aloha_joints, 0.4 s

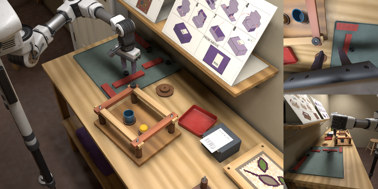R joints -29 96 81 114 81 96 77, 632 -209 984, 0 0 -100, -31 95 0, 46. Torso joints 641. Base. Camera 49 -1279 2018, 37 61 -70, 83 -55 -4
[-0.513, 1.681, 1.414, 1.988, 1.408, 1.669, 1.338, 0.42, 0.641, 0.000, 0.000, 0.000]

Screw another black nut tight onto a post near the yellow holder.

[-0.712, 1.631, 1.473, 2.026, 1.475, 1.630, 0.990, 0.42, 0.642, 0.000, 0.000, 0.000]
